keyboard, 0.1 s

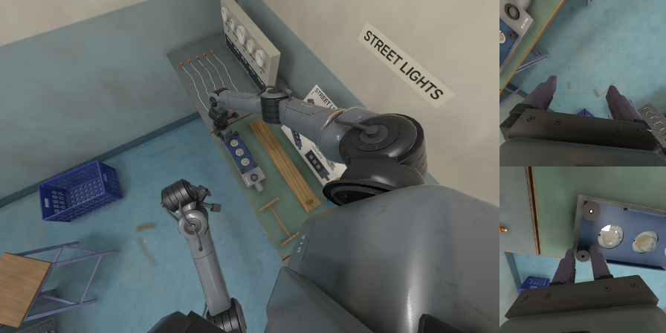R -140 868 491, 0 100 0, 75 0 -66, 31. L -184 669 90, 0 100 0, -42 0 -91, 94. Base. Camera 1725, 0 94 35, 100 0 0

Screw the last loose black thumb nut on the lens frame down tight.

R> f1 s1 q12
